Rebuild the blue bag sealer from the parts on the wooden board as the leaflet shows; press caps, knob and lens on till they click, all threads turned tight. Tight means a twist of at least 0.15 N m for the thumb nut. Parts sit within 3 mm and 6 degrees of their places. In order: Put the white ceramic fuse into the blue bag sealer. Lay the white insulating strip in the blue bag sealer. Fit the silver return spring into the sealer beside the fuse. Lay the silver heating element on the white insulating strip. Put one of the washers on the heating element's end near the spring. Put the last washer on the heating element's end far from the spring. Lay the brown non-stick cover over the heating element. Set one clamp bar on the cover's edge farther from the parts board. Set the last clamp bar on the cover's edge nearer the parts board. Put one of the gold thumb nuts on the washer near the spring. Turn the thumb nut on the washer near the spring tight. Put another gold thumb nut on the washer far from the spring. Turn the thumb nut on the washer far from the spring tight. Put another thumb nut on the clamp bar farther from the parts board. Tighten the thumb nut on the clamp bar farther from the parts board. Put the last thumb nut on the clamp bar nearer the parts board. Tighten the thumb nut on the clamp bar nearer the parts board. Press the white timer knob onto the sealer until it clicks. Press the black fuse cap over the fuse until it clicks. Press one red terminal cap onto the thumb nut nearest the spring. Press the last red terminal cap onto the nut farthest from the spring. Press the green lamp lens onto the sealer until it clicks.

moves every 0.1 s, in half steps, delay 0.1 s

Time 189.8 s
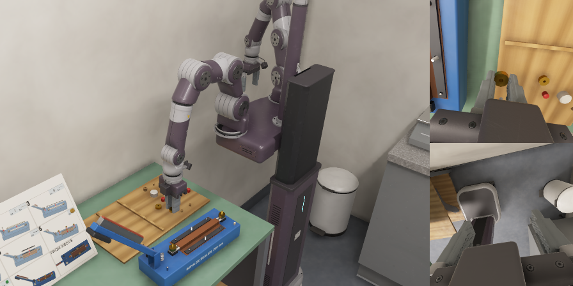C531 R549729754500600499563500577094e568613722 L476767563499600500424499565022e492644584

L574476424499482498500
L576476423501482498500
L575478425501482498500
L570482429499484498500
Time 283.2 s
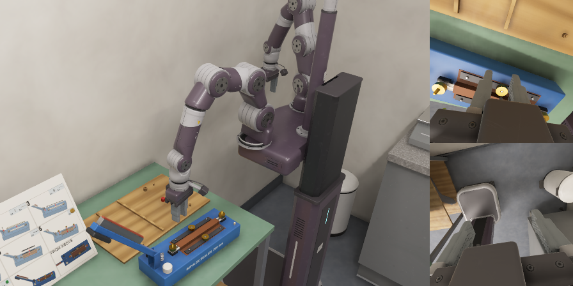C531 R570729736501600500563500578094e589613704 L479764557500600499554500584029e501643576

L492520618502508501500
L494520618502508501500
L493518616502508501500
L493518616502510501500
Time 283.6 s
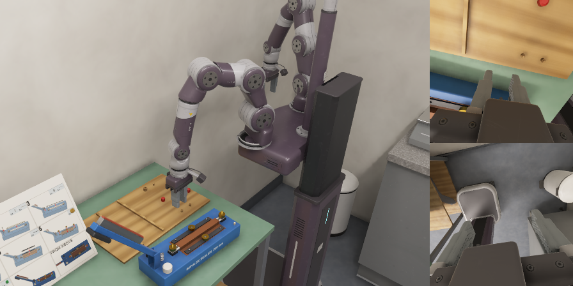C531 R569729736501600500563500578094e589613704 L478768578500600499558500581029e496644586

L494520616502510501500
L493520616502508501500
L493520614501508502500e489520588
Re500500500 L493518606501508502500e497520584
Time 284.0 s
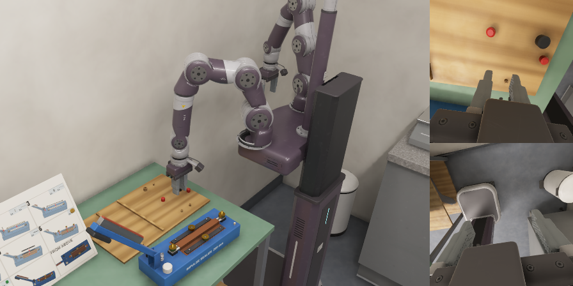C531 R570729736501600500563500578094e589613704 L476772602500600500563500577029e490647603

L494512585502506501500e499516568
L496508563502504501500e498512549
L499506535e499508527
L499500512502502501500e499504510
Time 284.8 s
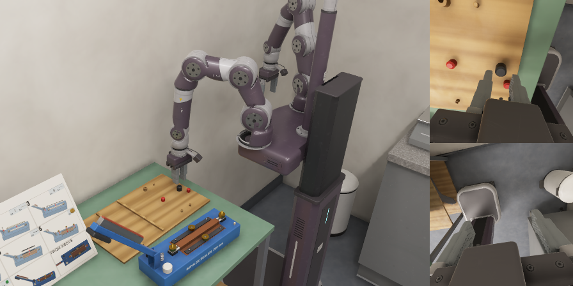C531 R570729736500600499563500578094e589613704 L474776622500600500567500574029e489650618

L501528498
L501536498
Re500498500 L501534498e494534500
L500526500e499528502
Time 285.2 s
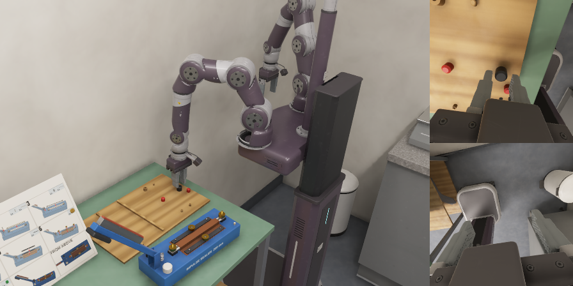C531 R570729736500600499563500578094e589613704 L474781621500600500567500574029e487655619

Re500502500 L502516501e504518501
L502508499
hold
L502500499
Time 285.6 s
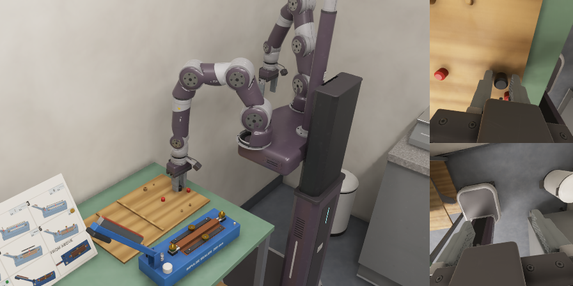C531 R570729736500600499563500578094e589613704 L474785621500600500567500574029e487659619

L502498501500500500471
hold
hold
hold
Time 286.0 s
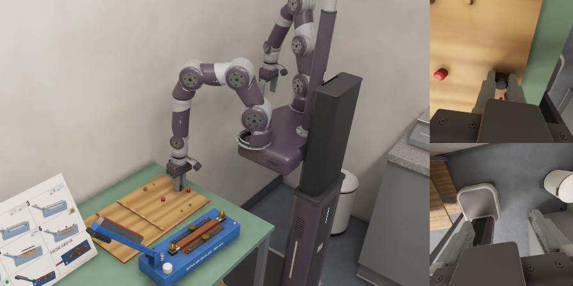C531 R569729736500600499563500578094e589613704 L474785621500600500567500574021e487659619

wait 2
L501482490
L498466475500502500500
L494462445500504500500
L489470416500506500500
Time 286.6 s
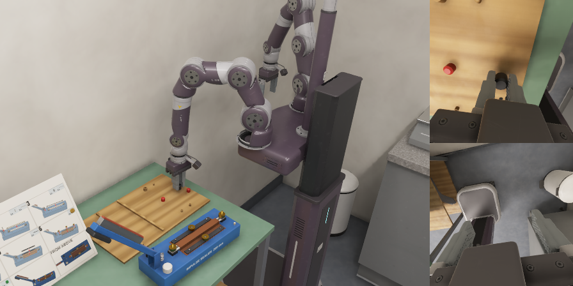C531 R570729736500600499563500578094e589613704 L474780616500600500568500573021e488654614

L485474399500506500500
L482474394500506500500
L483474390498508499500
L484474388498508499500
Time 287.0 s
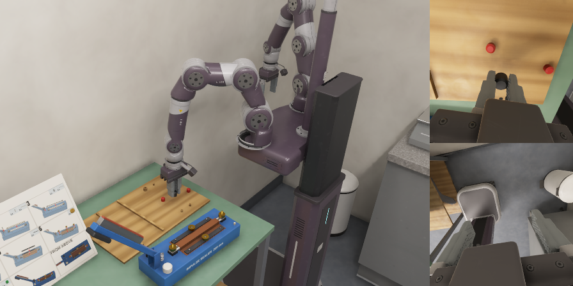C531 R569729736500600499563500578094e589613704 L470775595500600501572499569021e490650597

L485476391498508499500
L485476391498508499500
L483476390498508501500
L483476390498506499500
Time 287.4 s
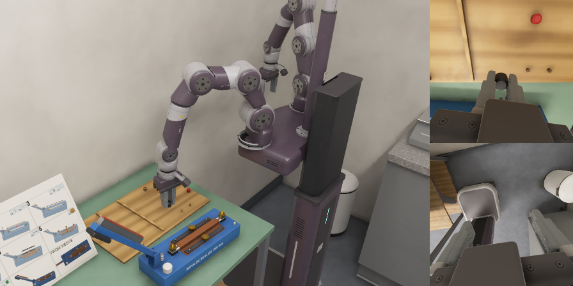C531 R569729736500600499563500578094e589613704 L467770572500600501576500565021e493649583

L485476393498506499500
L483476390498508499500
L483476390498508501500
L484474388498508499500
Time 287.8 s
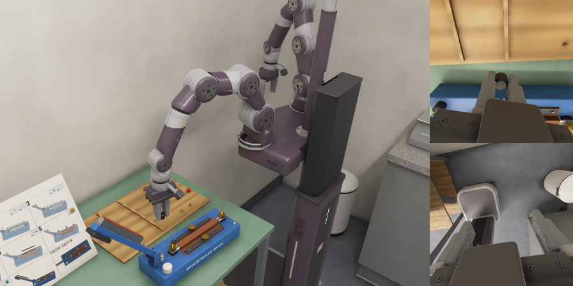C531 R569729736500600499563500578094e589613704 L463766552500600501579500562021e495649575

L483474390498508499500
L483474390498508499500
L486478397498506501500
L487480408498506501500
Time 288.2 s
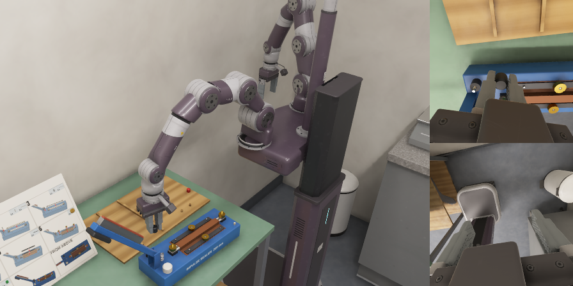C531 R569729736500600499563500578094e589613704 L460761529500600501582499557021e496653564

L490484429
L492486450498504499500
L496492474
hold
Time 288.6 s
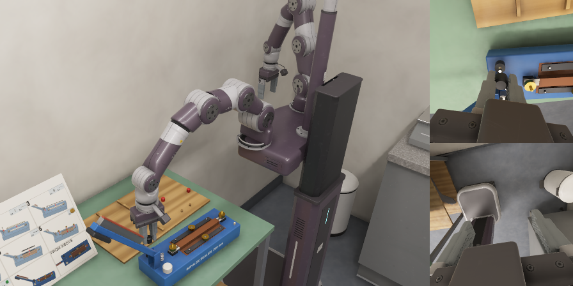C531 R570729736500600499563500578094e589613704 L458758516500600500584500554021e496659557

hold
hold
hold
L501510502
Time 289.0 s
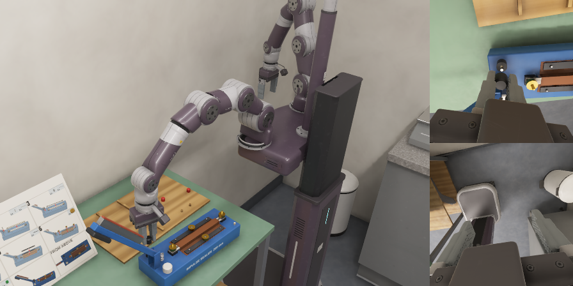C531 R570729736500600499563500578094e589613704 L458758515500600500584500554021e496659556

L501522502
L501524502
L501518502
L502512501
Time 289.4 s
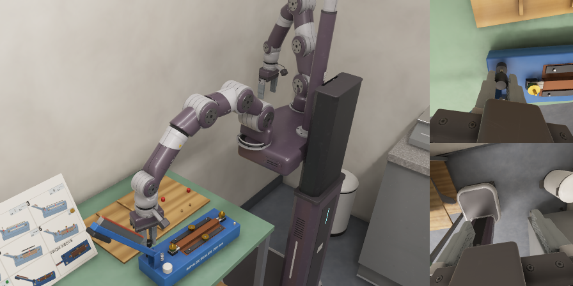C531 R569729736500600500563500578094e589613704 L458763516500600500584500554021e495662556

L504510501
L504508501
L501506502
L499504502
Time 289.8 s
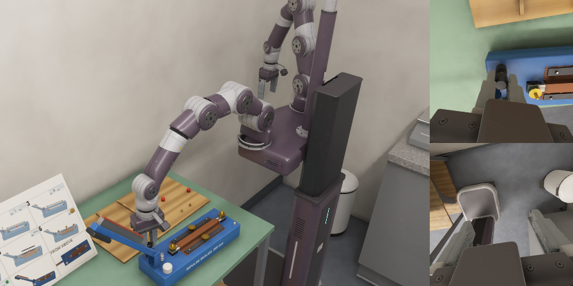C531 R570729736500600500563500578094e589613704 L458765516500600500584500554021e495663555

L500504500
L502502501
hold
hold
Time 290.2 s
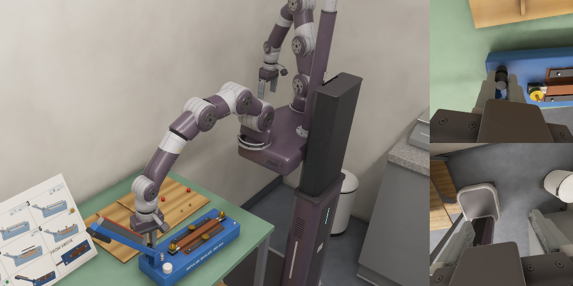C531 R569729736500600500563500578094e589613704 L458766516500600500584500554021e495664555

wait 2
L502506501
L502514501
L502518501
L502516501
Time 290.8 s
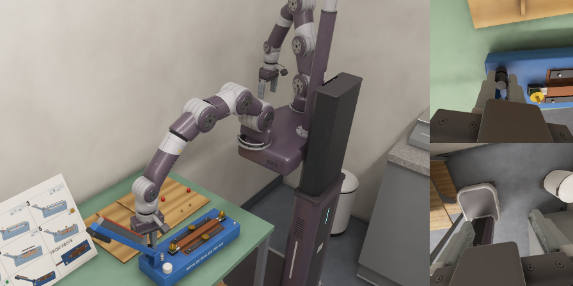C531 R570729736500600499563500578094e589613704 L458767516500600500584500554021e495666555

L501518502
L501524502
L501530502
L500534500
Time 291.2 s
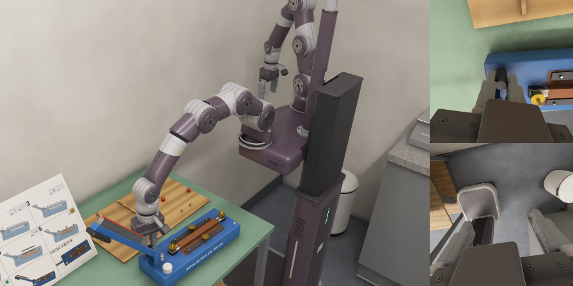C531 R570729736500600499563500578094e589613704 L458768516500600499584501554021e494667554

hold
hold
hold
hold
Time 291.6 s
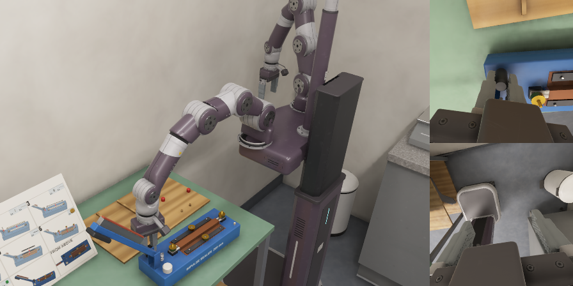C531 R570729737500600499563501578094e589613704 L458769516499600499584501554021e494668554

L500512500
L502496501
L502494501
hold
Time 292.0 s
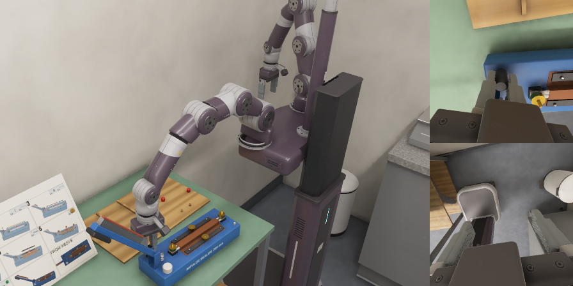C531 R569729736501600500563500578094e589613704 L458769516500600500584500554021e494666555

hold
L500494500500500500510
L500494500500500500507
hold
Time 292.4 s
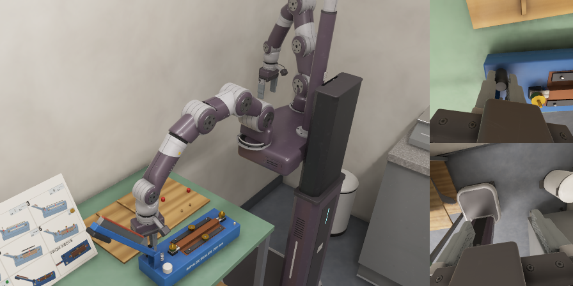C531 R569729736500600500563500578094e589613704 L458769516500600500584500554021e494666555

hold
L503494503
L503476503
L503456505
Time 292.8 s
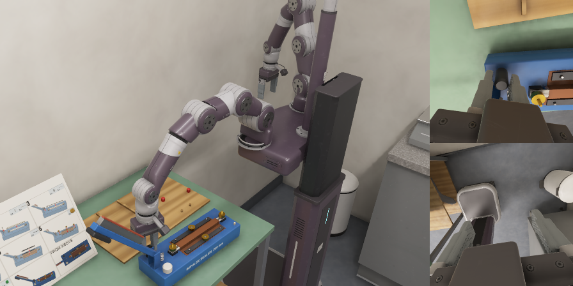C531 R569729736500600500563500578094e589613704 L458768516500600500584500554028e495666555

L501456519
L502470540500500500496
L503492567
L503508590
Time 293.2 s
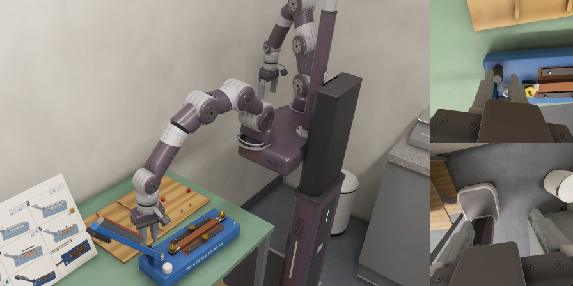C531 R570729736500600500563500578094e589613704 L458761520500600500584501554024e496659558

L503516606
L505518609
L505520609
L505520607
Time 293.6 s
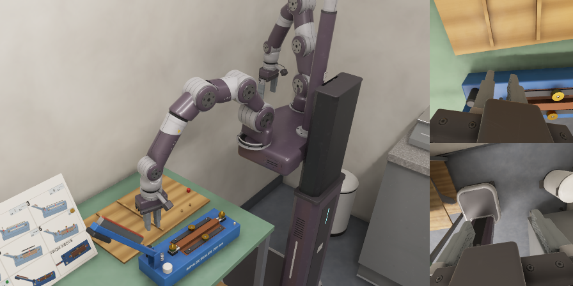C531 R569729736501600500563500578094e589613704 L458764540500600499584501554024e494653568

L505520609
L505520609
L504520611
L505520609
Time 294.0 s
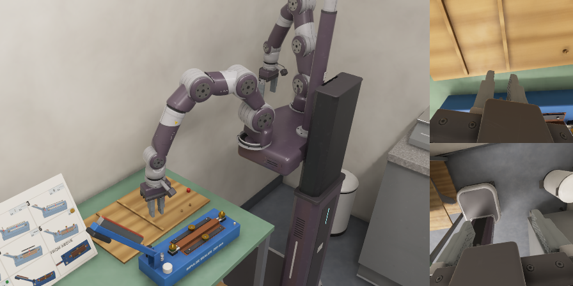C531 R569729736501600500563500578094e589613704 L459768562500600499584501554024e491651580

L505522609
L505522609
L504520604
L503518598
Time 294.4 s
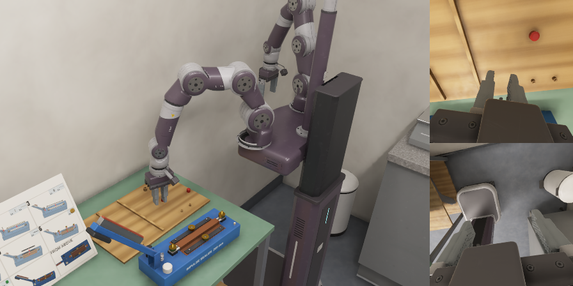C531 R569729736501600500563500578094e589613704 L459773585500600499584501554024e487651593

L505514578
L503510552
L501504527
L502500509
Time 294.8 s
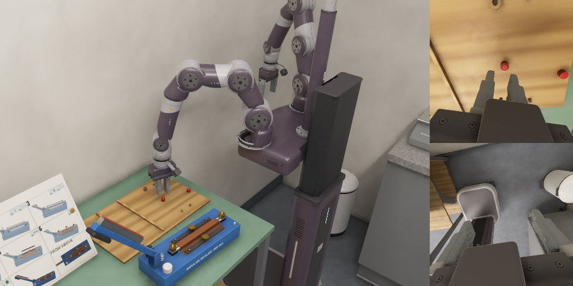C531 R569729736501600499563500578094e589613704 L460776602500600499584501554024e485653603

hold
hold
L500514500
L502530501
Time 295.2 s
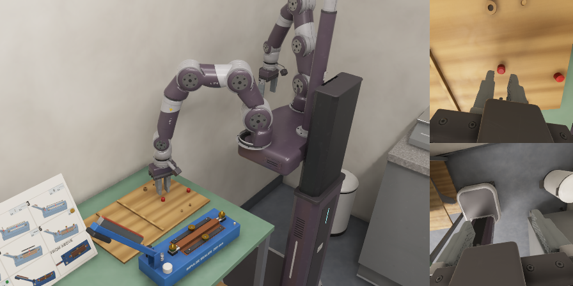C531 R569729736501600499563500578094e589613704 L460777603500600500584500554024e484654604

L502536501
L500532500
L500526500
L502518499
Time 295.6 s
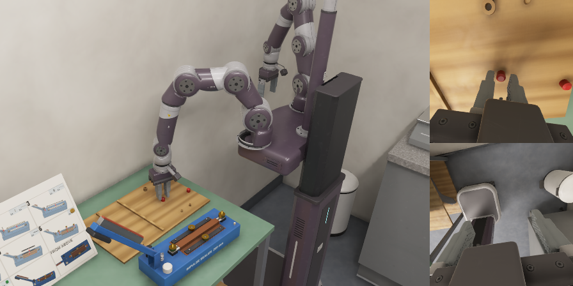C531 R569729736500600499563500578094e589613704 L460783603500600500584500554024e482659604

hold
hold
L502498501
L502498501500500500476
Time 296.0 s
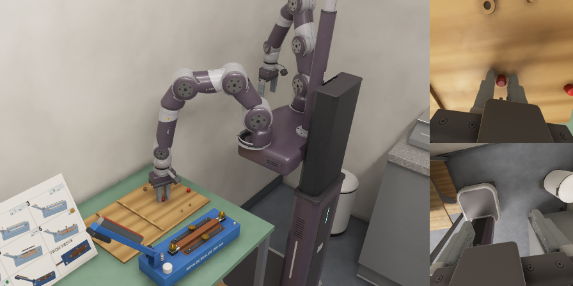C531 R569729736501600499563500578094e589613704 L460786603500600500584500554024e481662604

hold
hold
hold
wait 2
L504482491
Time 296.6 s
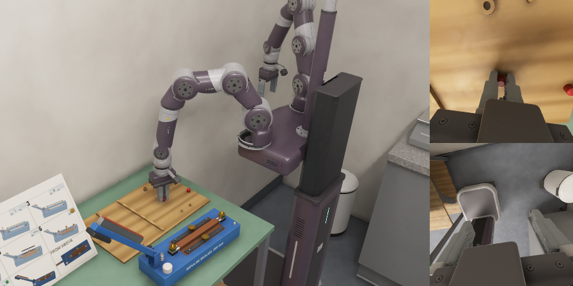C531 R569729736501600499563500578094e589613704 L460786603500600500584500554014e481662604

L506464477
L512458447
L517464418
L522466400
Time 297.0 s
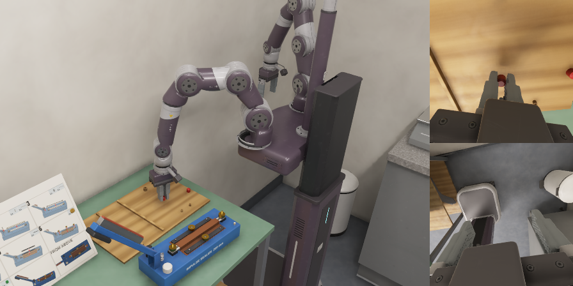C531 R569729736500600499563500578094e589613704 L461779595500600500584500554014e484657600

L521466394
Re499500502 L522466392e538480433
L522468390
L524468391
